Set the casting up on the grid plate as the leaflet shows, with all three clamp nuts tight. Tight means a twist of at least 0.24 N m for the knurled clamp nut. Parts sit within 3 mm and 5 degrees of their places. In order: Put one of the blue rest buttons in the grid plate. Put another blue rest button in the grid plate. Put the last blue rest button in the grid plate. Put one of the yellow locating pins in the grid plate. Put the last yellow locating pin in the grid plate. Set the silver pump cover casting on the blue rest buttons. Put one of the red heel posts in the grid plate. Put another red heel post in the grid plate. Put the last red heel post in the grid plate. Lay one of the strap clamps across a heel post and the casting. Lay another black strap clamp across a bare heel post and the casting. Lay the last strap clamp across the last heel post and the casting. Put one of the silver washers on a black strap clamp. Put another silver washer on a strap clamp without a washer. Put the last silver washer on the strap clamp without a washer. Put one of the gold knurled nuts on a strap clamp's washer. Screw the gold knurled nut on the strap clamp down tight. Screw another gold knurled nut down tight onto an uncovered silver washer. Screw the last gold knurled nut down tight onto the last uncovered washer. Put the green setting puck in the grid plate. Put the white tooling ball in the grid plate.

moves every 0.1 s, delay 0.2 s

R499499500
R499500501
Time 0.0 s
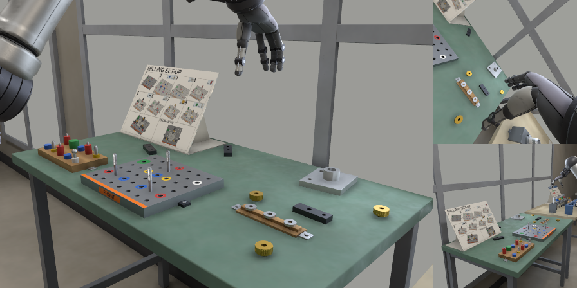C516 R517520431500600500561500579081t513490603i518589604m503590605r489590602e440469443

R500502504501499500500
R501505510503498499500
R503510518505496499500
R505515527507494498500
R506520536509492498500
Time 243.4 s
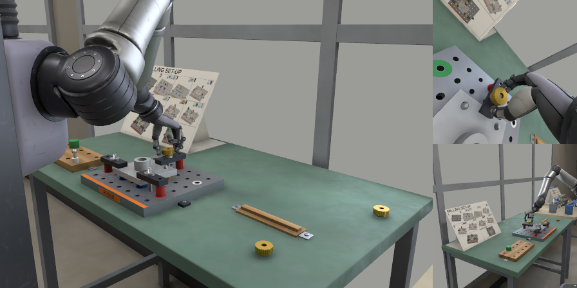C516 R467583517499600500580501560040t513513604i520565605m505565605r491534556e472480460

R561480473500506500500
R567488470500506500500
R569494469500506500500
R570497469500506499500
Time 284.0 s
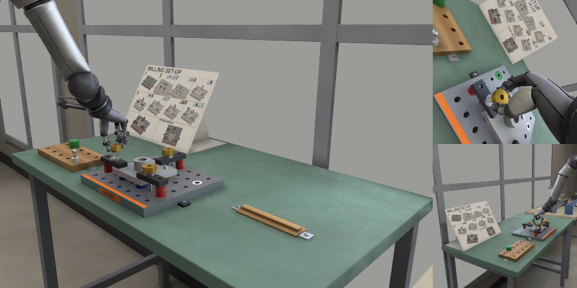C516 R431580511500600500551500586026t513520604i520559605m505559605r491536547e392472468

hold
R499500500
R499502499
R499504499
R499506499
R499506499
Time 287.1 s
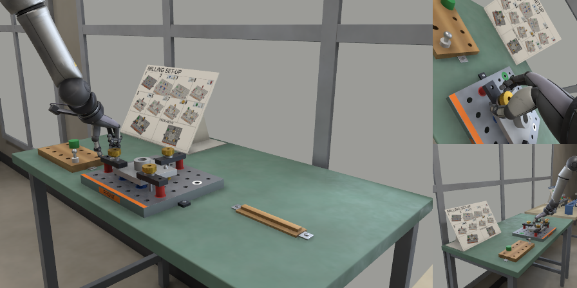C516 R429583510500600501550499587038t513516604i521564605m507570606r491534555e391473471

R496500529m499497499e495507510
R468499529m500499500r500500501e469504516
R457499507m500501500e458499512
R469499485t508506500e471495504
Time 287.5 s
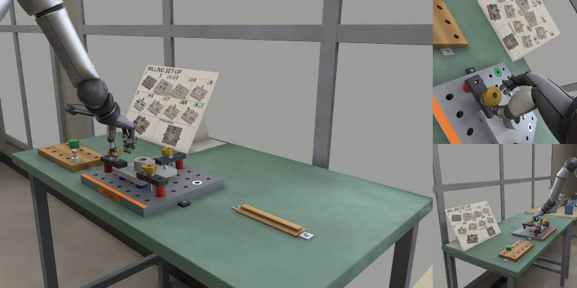C516 R434584514500600499550501586039t505511604i520562605m505562605r491534555e394475472

R503499468t507508500e503494493
R531500470t502502500e530497487
R541500492e540502488
R529501513t499499500m499491499e527507496
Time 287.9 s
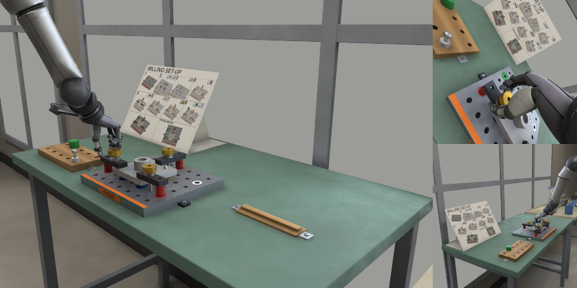C516 R429583510500600501550499587038t514517604i521564605m506570606r491534555e390474472

R496500529m500497499e496507509
R468499528m500499500e469504515
R457499506e458499512
R469499484e470496504
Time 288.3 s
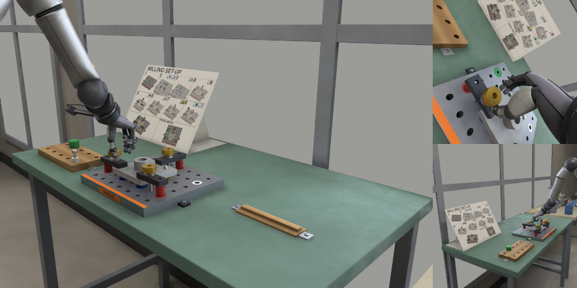C516 R434584514500600499551501586039t505510604i520562605m505562605r491534555e394475472

R503499468t506507500e503494493
R531499470t502502500e530497487
R541500492t500501500e540502489
R529501513m499491498e527506497
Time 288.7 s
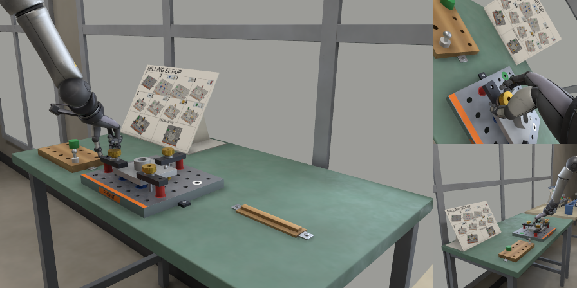C516 R429583510500600501550499587038t513516604i521564605m507570607r491534555e390474472

R496500530m500497499e496507509
R468499529500500500500e470504514
R457499506m500501500
R469499484t508506500
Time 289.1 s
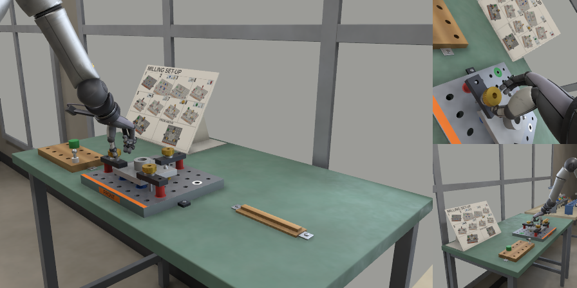C516 R434584514500600499550501586039t505511604i520562605m505562605r491534555e393476472

R503499468t507508500
R531500470t502502500
R541501492
R529501513t499499500m498491499
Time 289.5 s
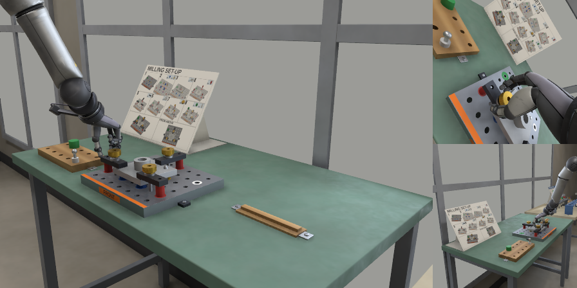C516 R429583510500600501550499587038t514517604i521564605m507570606r491534555e389474472

R496500530m499496500
R468499528m500499500
R457499506
R469499484t508506501e467496506
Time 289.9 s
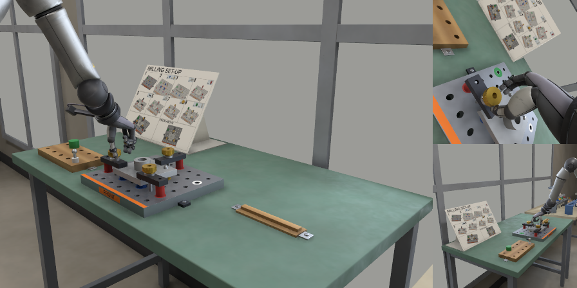C516 R434584514499600500550501586039t505510604i520562605m505562605r491534555e393476472

R503499468t506507500
R531500470t501502500
R541500492
R529501513m498491499
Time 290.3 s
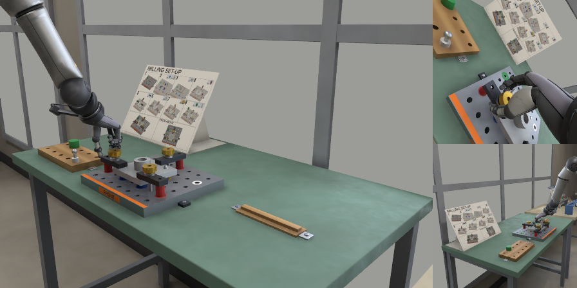C516 R429584510500600501550499587038t514516604i521564605m507570606r491534555e389474473

R496500530
R471499534m500499500
R468499525m500501500
Rt508506500
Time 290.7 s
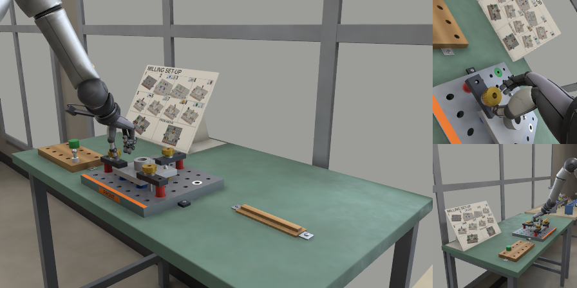C516 R432584515499600499550501586042t504507604i520562605m505562605r491534555e393476473

Rt508512500
R498500502t503506500
Rt500501500
hold
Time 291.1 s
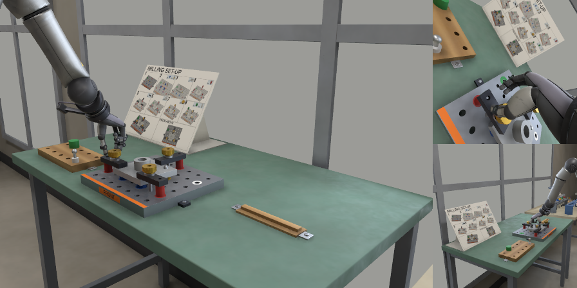C516 R428584518500600500550500586033t514517604i520562605m505563605r491534555e388476475

hold
R490499485
R487500471
R504499460
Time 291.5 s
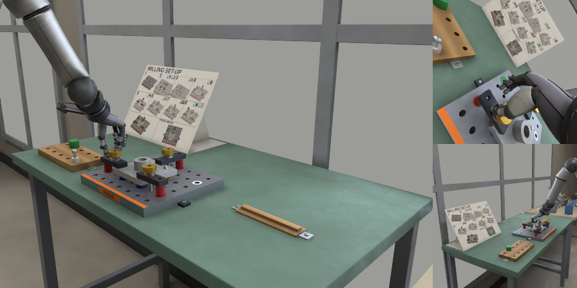C516 R428584518500600500550500586034t513516604i520562605m505563605r491534555e388476475

R527499463e524496489
R540500486
R536501508m499491498
R506500526
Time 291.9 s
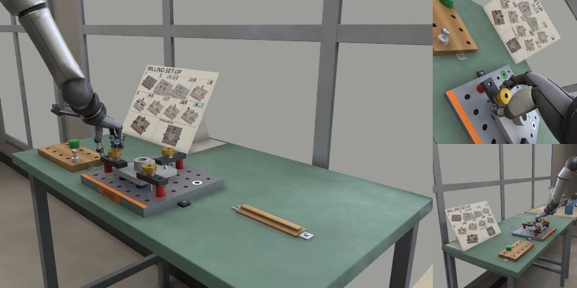C516 R431584509500600501550500587039t513516604i522568606m506567606r491534555e391475472

R475499532m500499500
R458499514
R461499491
R492499472t508508500
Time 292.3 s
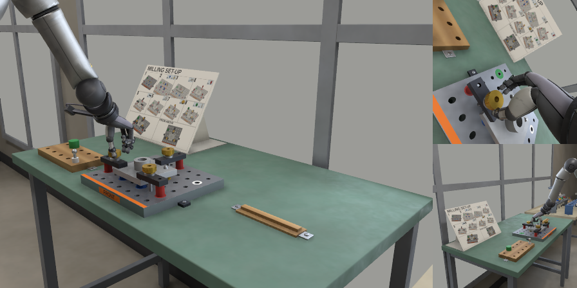C516 R431584515499600500550500586041t506509604i520562605m505562605r491534555e390476474

R525500466t502503500e521496491
R540500485
R537501507t499500500
R506500525m499495499
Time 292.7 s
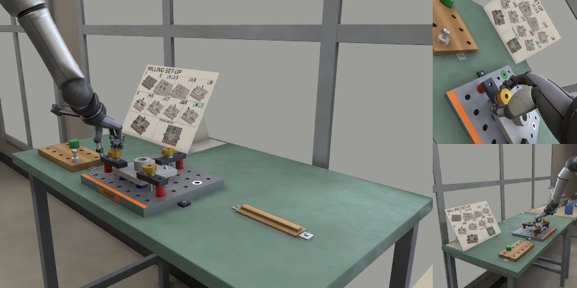C516 R432584509500600501550500587038t513516604i521568606m506567606r491534555e390475473

R475499532m500499500
R458499514
R461499491t506504500
R492499472t508508500
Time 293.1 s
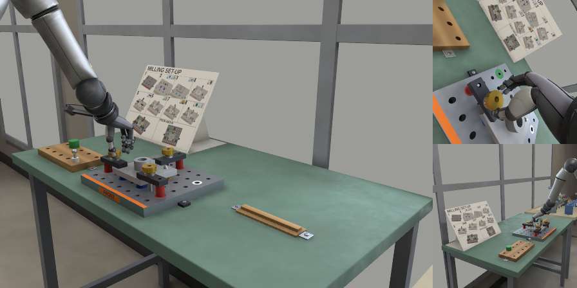C516 R431584515499600500550500587041t506509604i520562605m505563605r491534555e389476474

R525500466t503503500e522497492
R541500485t500501500
R537501507t499500500m498492498
R506500525
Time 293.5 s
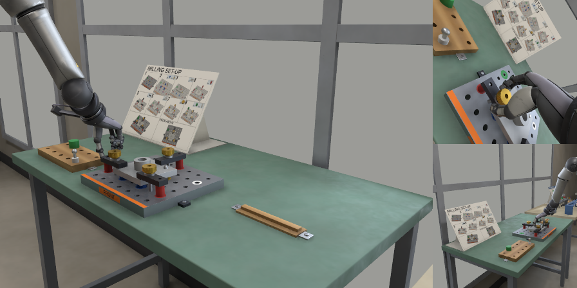C516 R432584509500600501550499587038t513516604i521568606m506567606r491534555e390475473

R474498533m500499500
R458499514
R461499491t506503500
R492499472t509509500
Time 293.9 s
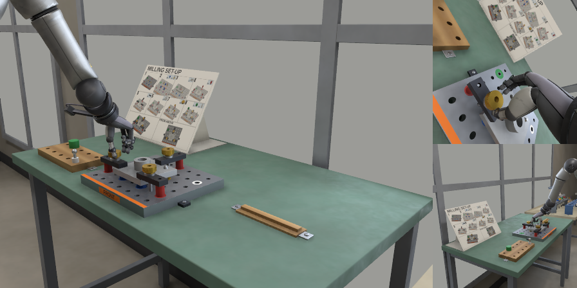C516 R431584515499600500550500586041t506509604i520562605m505562605r491534555e389477475

R525500466t503503500e521497492
R541500485t500501500
R537501507
R506500525m499495499
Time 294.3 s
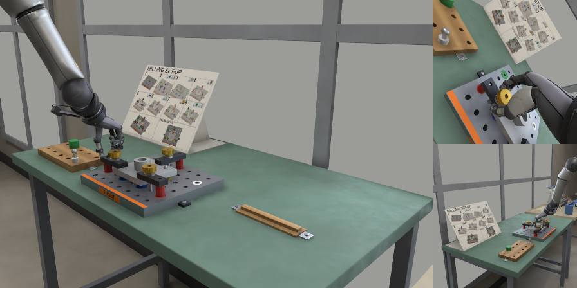C516 R432584509500600501550500587038t514516604i521567606m506567606r491534555e389476474

R474499532
R458499514m500500499
R461499491t506503501
R492499472t508508500m500501500
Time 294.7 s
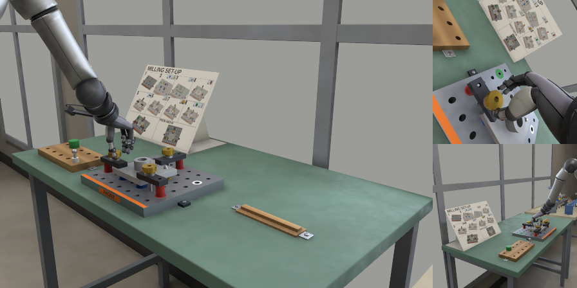C516 R431584514499600500550500586041t506509604i520562605m505562605r491534555e388477475

R525500466t503503500e521497493
R541500485t500501500
R537501507m498492499
R506500525
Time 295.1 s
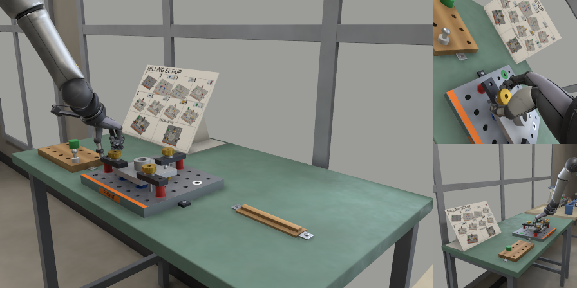C516 R431584509500600501550500587038t513516604i521568606m506567606r491534555e389476474

R474499532m500499500
R458499514
R461499491t506504500
R492499472t508508500
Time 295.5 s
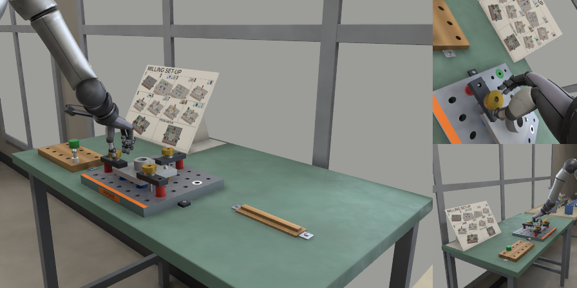C516 R431585515499600500550501586041t506509604i520562605m505562605r491534555e388477476

R523500465t503503500e518497494
R526500484t500501500
R514501503t499504500i500496500m498498499
R500500511t499505500i498499500m499500499
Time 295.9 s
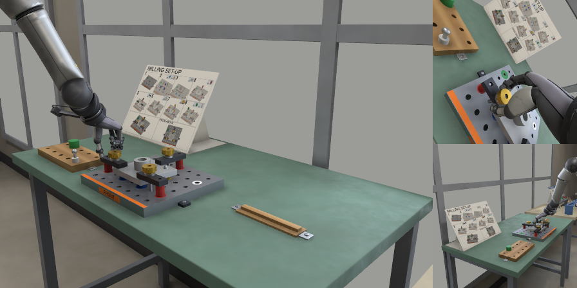C516 R431584509500600501550499587039t513517605i522568606m506568606r491534555e387476475

R495499510
Rt500504500
Rt501502499i500496499m500498499
Rt502514496i499490498m500492498r500500498
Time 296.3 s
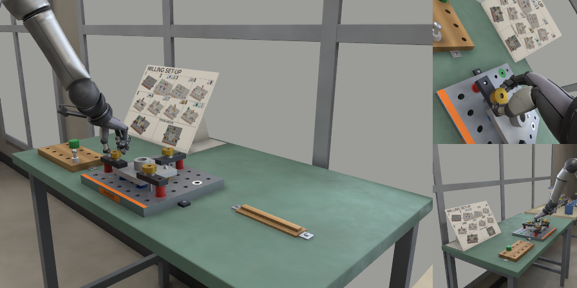C516 R431585511500600500550500586035t511519605i520566606m505568605r491534555e387477475

Rt504526491i499484497m500486497
Rt505534485i498483496m500484495r500500497
Rm500489497
Rt506534485i498483495m499488496r500500498
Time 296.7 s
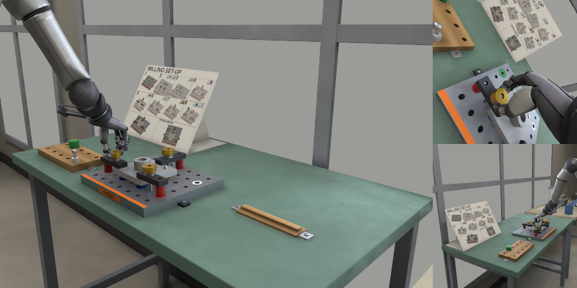C516 R431585511500600500550500586025t510523604i520560605m505560603r491534553e387477476

Ri498482495r500500498
Rt507533485r500500498
Rr500500498
hold
Rr500501498
hold
Re514495491
Rt508534484r500501498e527491483
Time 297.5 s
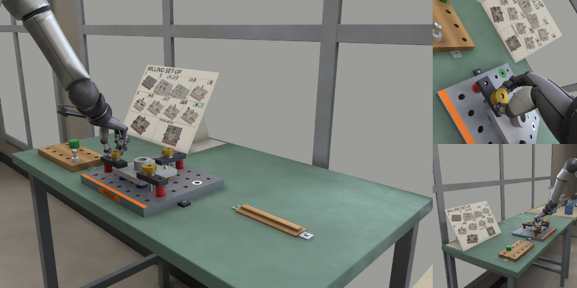C516 R431585511500600500550500586024t510522604i519559605m504559604r491535549e387477476

Re536490476
Re538491475
Re537494475
Re535497476
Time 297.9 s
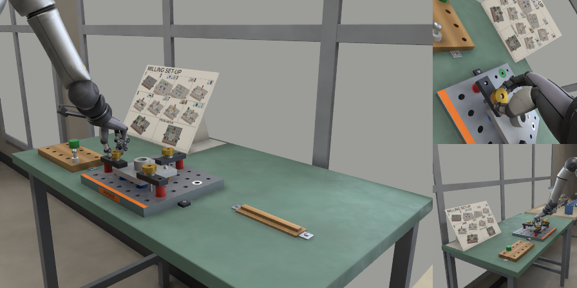C516 R431585511500600500550500586024t510522604i519559605m504559603r491536547e396474470

Re533499477
Re531501478
Re530503478
Re530505478
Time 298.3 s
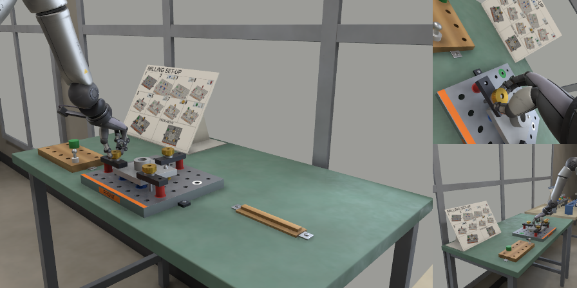C516 R431585511500600500550500586024t510523604i519560605m504559604r491536547e406474463

Re530507477
Re531509476
Re532512474
Re534515472
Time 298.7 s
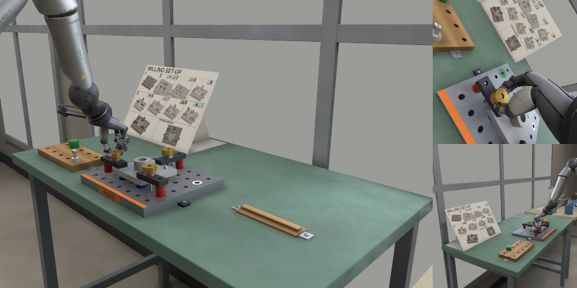C516 R431585511500600500550500586024t510522604i519559605m504559604r491536547e415475456

Re537520469
R499499502500501500500e537524469
R499499502500508500500e527520479
R499499502500516500500
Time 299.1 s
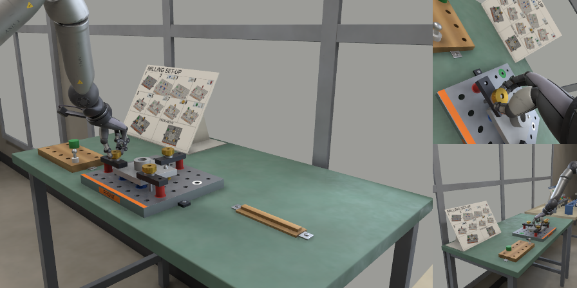C516 R431585511500600500551500586024t510522604i519559605m504559604r491536547e426480447

R499499502500523500500
R499499502500526500500
R499499502500525499500
R500499502500523499500
